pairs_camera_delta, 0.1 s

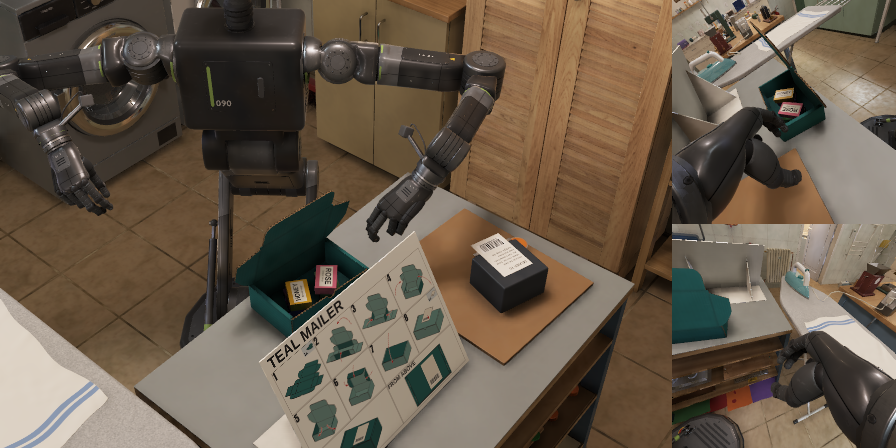R -480 -51 1896, 48 60 64, 17 65 -74, 30, tips 15 24 124, 23 70 126, 6 69 125, -10 40 66, -21 39 59. L 111 5 1957, -13 62 77, 77 -43 47, 64, tips 15 -7 125, 24 -86 125, 6 -86 125, -10 -40 66, -22 -39 60. Base. Camera 2279, -1 -75 -66

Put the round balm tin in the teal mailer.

R: position x=+0 y=+0 z=+0 rotation rx=+0.0 ry=+0.0 rz=+0.1 grip=-1 thumb thumb_x=+0 thumb_y=+0 thumb_z=+0 index index_x=+0 index_y=-1 index_z=+0 middle middle_x=+0 middle_y=+0 middle_z=+0 little little_x=+0 little_y=+0 little_z=+0 | L: position x=+48 y=-17 z=+14 rotation rx=-0.2 ry=-10.9 rz=-9.5 thumb thumb_x=+0 thumb_y=+0 thumb_z=+0 index index_x=+0 index_y=+0 index_z=+0 middle middle_x=+0 middle_y=+0 middle_z=+0 ring ring_x=+0 ring_y=+0 ring_z=+0 little little_x=+0 little_y=+0 little_z=+0 | base forward=+0 left=+0 turn_left=+0.0
